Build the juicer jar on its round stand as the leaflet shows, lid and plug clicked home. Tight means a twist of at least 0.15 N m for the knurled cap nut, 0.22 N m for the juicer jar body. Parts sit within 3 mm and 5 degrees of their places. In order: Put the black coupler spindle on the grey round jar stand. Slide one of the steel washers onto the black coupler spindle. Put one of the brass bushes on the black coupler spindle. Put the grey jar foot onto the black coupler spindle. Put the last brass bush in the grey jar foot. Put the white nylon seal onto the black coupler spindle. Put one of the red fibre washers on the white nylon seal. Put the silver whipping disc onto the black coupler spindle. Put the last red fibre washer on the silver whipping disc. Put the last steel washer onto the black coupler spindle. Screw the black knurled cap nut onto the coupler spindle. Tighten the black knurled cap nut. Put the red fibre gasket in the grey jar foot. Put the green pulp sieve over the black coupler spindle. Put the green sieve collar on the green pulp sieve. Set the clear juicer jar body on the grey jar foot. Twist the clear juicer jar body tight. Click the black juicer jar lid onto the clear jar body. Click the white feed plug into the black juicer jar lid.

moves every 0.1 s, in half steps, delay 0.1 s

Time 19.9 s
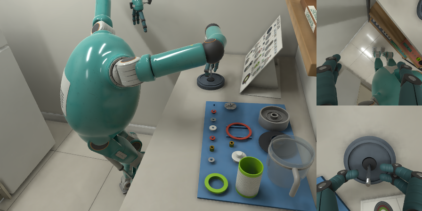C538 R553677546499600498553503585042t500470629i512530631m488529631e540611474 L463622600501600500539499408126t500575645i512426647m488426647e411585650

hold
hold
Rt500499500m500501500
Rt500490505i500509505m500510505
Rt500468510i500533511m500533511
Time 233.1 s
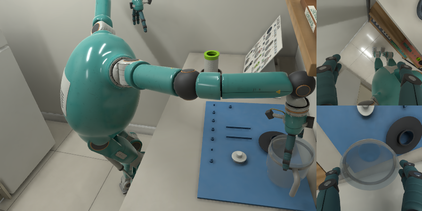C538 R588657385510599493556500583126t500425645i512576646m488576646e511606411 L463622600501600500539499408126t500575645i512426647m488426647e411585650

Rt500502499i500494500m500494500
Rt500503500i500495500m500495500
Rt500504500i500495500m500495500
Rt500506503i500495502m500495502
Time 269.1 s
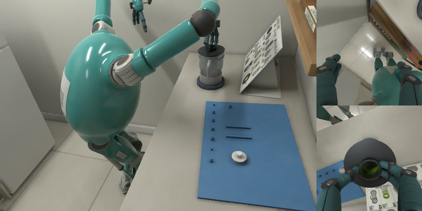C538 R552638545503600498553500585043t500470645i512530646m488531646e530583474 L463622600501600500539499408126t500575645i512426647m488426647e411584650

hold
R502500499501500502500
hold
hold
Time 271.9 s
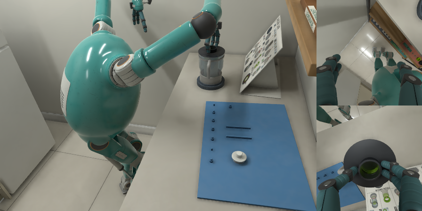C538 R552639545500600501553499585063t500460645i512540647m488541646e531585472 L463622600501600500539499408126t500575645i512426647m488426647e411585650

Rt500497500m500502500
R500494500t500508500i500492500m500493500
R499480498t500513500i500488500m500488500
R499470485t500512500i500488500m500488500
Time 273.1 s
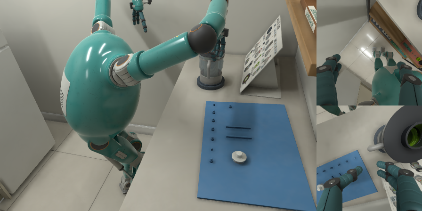C538 R553637511500600501553499585033t500475645i512525646m488526646e525586441 L463623600501600500539499408126t500575645i512426647m488426647e411585650

R501522394m500499500
R501524394
R500526396
R502526396498498501500t500499500
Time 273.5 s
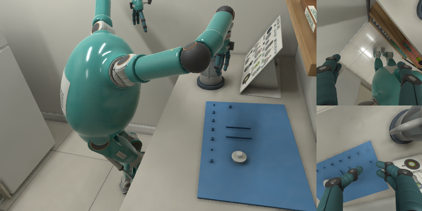C538 R554642488500600501552499585031t500476646i512523646m488524646e517592422 L463622600501600500539499408126t500575645i512426647m488426647e411585650

R503526398
R500528396
R500530396
R503530398
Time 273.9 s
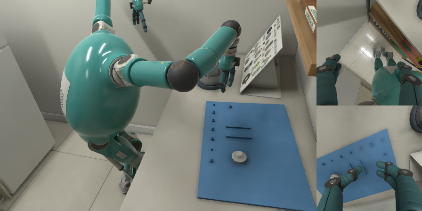C538 R554648465500600500552500586031t500475646i512524646m488524646e505599408 L463622600501600500539499408126t500575645i512426647m488426647e411585650

R503532398
R501532398500498500500e448524467
R501534398e452530470
R501536400e456520477
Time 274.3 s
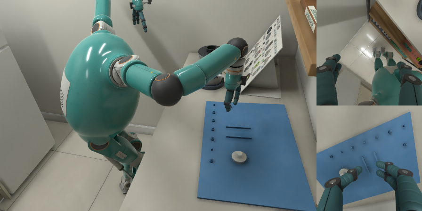C538 R555655442500600501551500586032t500475646i512524646m488524646e493604400 L463622600501600500539499408126t500575645i512426647m488426647e411585650

R503538399e460512482
R501540400e468512486
R501544404e473514488
R501546417
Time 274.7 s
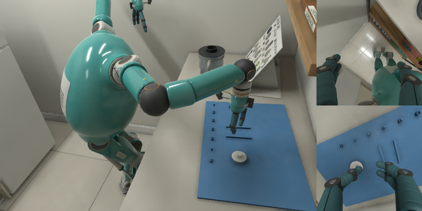C538 R555663420500600501551499586032t500475646i512524646m488524646e484608395 L463622600501600500539499408126t500575645i512426647m488426647e411585650

R501548442
R502540468
R500524487
R499512498
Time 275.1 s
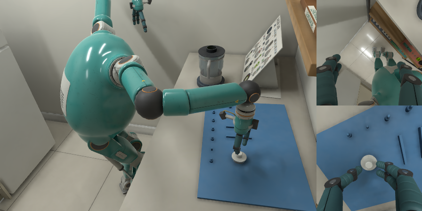C538 R556674406500600501551500586032t500475646i512524646m488524646e482609394 L463622600501600500539499408126t500575645i512426647m488426647e411585650

R500506500
R501504502
hold
R500500500
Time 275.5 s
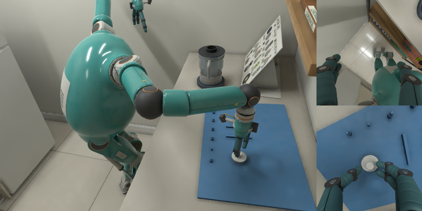C538 R556675406500600500551500586032t500475646i512524646m488524646e482609394 L463622600501600500539499408126t500575645i512426647m488426647e411585650

hold
hold
R501512497
R503526497
R501528497
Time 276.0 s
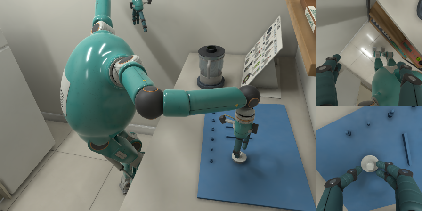C538 R556678406500600500551500586032t500475646i512524646m488524646e482608395 L463622600501600500539499408126t500575645i512426647m488426647e411585650

R500522500
R500514500
hold
hold
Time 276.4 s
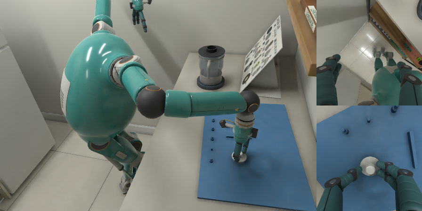C538 R556681405500600500551500586032t500475646i512524646m488524646e483608395 L463622600501600500539499408126t500575645i512426647m488426647e411585650

hold
Rt500506499i500496500m500496500
Rt500506499
Rt500505500i500496500m500496500
Rt500504500i500496500m500496500
Rt500504500i500496500m500496500
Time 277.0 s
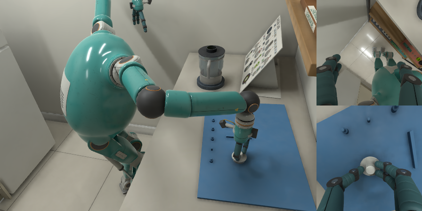C538 R556681405500600500551500586023t500480645i512520646m488520646e483608395 L463622600501600500539499408126t500575645i512426647m488426647e411585650

Rt500504500i500496500m500496500
Rt500504500i500496500m500496500
Rt500499500i500501500m500496500
Rt500505498i500496499m500497499
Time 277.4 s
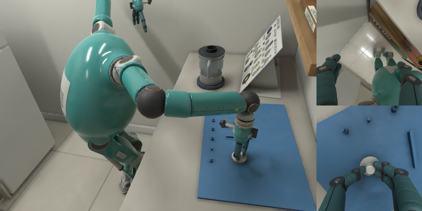C538 R556681405500600500551500586015t500484646i512516647m488516647e483608395 L463622600501600500539499408126t500575645i512426647m488426647e411585650

Rt500517492i500487495m500488495
Rt500523489i500483493m500485493
Rt500520490m500485493
Rt500520490i500483493m500484493
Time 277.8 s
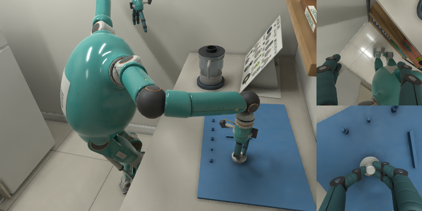C538 R556681405500600500551500586011t500487644i512515646m488515646e483608395 L463622600501600500539499408126t500575645i512426647m488426647e411585650

hold
Rt500521490m500483493
Ri500482493
Rt500522489i500482492
R500492500t500522488i500481492m500482492
R500476500t500523488m500481492
R499460515i500480491
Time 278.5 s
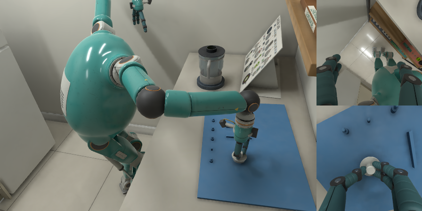C538 R556680405500600500551500586011t500487644i512515646m488515646e483608395 L463622600501600500539499408126t500575645i512426647m488426647e411585650

R500448542t500524487m500480491
R499444566i500479491
R499446583t500525487m500479491e519498506
R500448591t500525486i500479490m500479490e527496510
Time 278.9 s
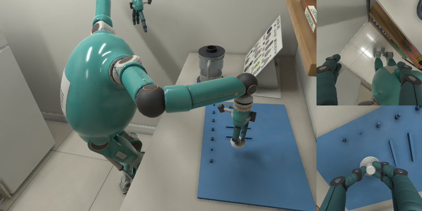C538 R556668416500600500551500586011t500487644i512515646m488514646e483607395 L463622600501600500539499408126t500575645i512426647m488426647e411585650

R500450593t500527485i500477490m500478490e534492514
R499456594
R499456596
R497458596501502502500
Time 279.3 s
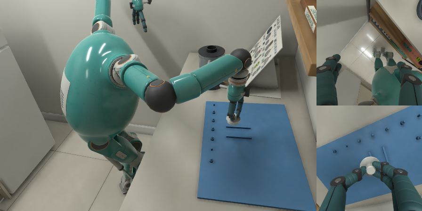C538 R555657439500600500551500586010t500487644i512515646m488514646e492605399 L463622600501600500539499408126t500575645i512426647m488426647e411584650

R499458596
R499460596
R499460596500500500500
R497460596
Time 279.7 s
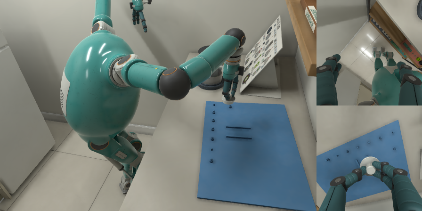C538 R555649458500600500552500586010t500487644i512515646m488514646e500601404 L463622600501600500539499408126t500575645i512426647m488426647e411584650

R498462598
R500464597
R500464597e547466562
R498464598502502499500e543462570
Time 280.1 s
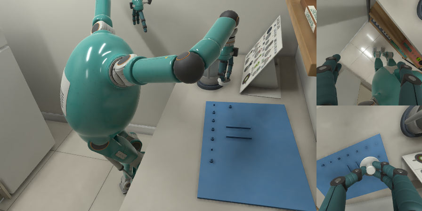C538 R554639482500600500552501586010t500487644i512515646m488514646e514593419 L463622600501600500539499408126t500575645i512426647m488426647e411584650

R499464600e540464573
R498466598
R498468598
R498470598
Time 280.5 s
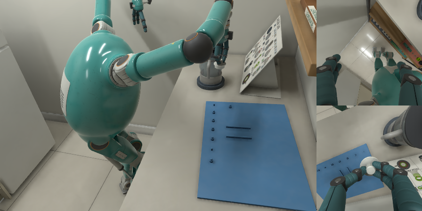C538 R553633501500600500552500585010t500487644i512515646m488514646e521587432 L463622600501600500539499408126t500575645i512426647m488426647e411584650

R499470600500502500500e523470590
R499472600
R499472600
R499478600
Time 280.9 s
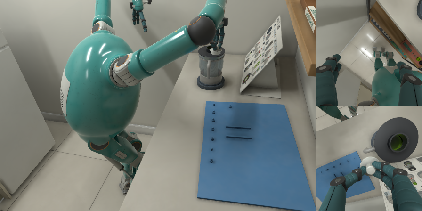C538 R553626523499600500553501585010t500487644i512515646m488514646e526581451 L463622600501600500539499408126t500575645i512426647m488426647e411585650

R499484600
R497498584e500492580
R498518556
R500526525
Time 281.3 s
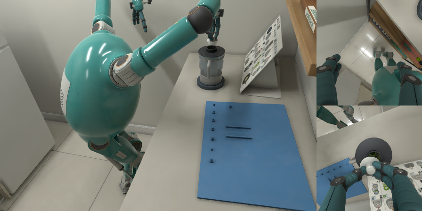C538 R552624543499600499553501585010t500487644i512515646m488514646e528579472 L463622601501600500539499408126t500575645i512426647m488426647e411585650

R502522506
R502512499
Rt500526485i500477488m500477489
R498502501
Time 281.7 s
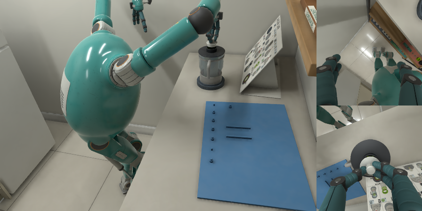C538 R552628544499600500553500585010t500487644i512515646m488514646e529581474 L463622600501600500539499408126t500575645i512426647m488426647e411585650

hold
hold
hold
R500506500498500488500
R498514501497500478500
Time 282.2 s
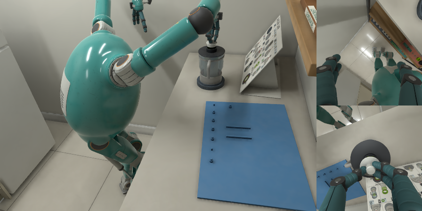C538 R552628544500600500553500585010t500487644i512514646m488514646e529581474 L463622600501600500539499408126t500575645i512426647m488426647e411585650

R497512499498500482500
R499508498
R498506501
R497504503
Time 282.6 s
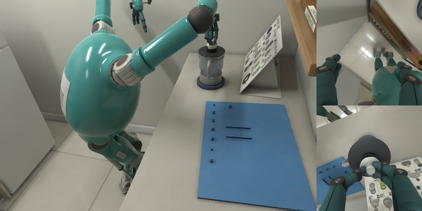C538 R552631544511599499553495585010t500487644i512514646m488514646e528579472 L463622600501600500539499408126t500575645i512426647m488426647e411585650

R495502504
R495502504501500502500
R500502500502500506500
R503504497505500509500
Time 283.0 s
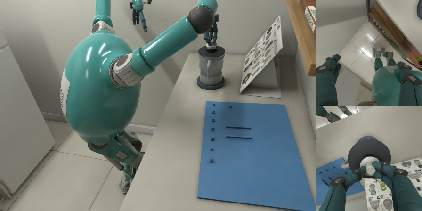C538 R551632545511599499553495585010t500487644i512514646m488514646e528580473 L463622600501600500539499408126t500575645i512426647m488426647e411585650

R507504495508500512500
R507504495508500512500
hold
hold
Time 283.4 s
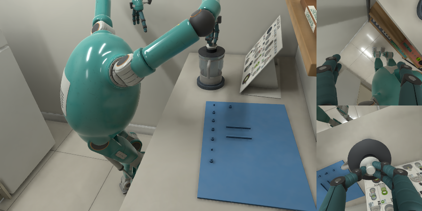C538 R552632544503600504553495584010t500487644i512514646m488514646e530582471 L463622600501600500539499408126t500575645i512426647m488426647e411585650

hold
R500508500
R500516500
R500520500
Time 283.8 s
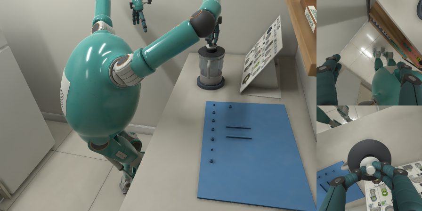C538 R552633544502600504553495584010t500487644i512514646m488514646e530582470 L463622600501600500539499408126t500575645i512426647m488426647e411585650

R500520500
hold
R502518499t500525487
hold
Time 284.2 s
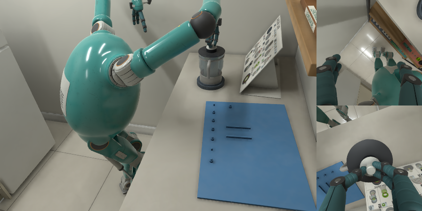C538 R552635544503600505553495584010t500487644i512515646m488514646e531583470 L463622600501600500539499408126t500575645i512426647m488426647e411584650

Rt500527485i500478490m500478490
hold
R502510499
R502504499
R502498499e495490504
R500494500e495490504
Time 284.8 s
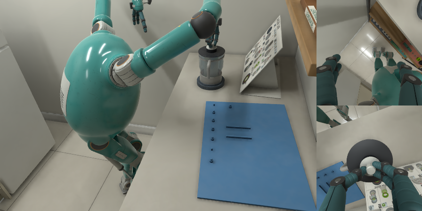C538 R552634544502600504553495584010t500487644i512515646m488514646e531583470 L463622600501600500539499408126t500575645i512426647m488426647e411585650

R500492500
hold
hold
hold
R500500500t500520490i500484493m500484493
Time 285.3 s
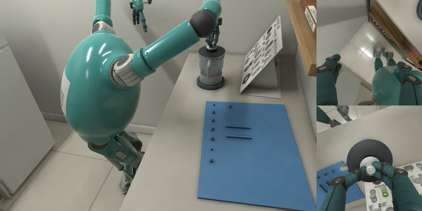C538 R552634544502600504553496584010t500487644i512515646m488515646e530582470 L463622600501600500539499408126t500575645i512426647m488426647e411585650

R500502500t500506498i500495499m500495499
R500502500t500499500i500501500m500501500
Rt500498500i500502500m500502500
Rt500497499i500503499m500503499
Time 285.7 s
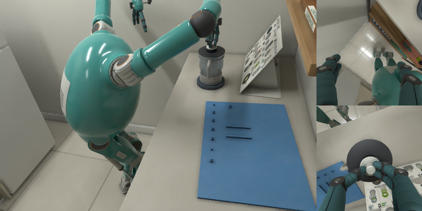C538 R552634544502600504553495584014t500485645i512517646m488516646e530582470 L463622600501600500539499408126t500575645i512426647m488426647e411585650

Rt500496500i500504500m500504500
Rt500490500i500509500m500509500
Rt500491501
Rt500491501i500505500m500505500
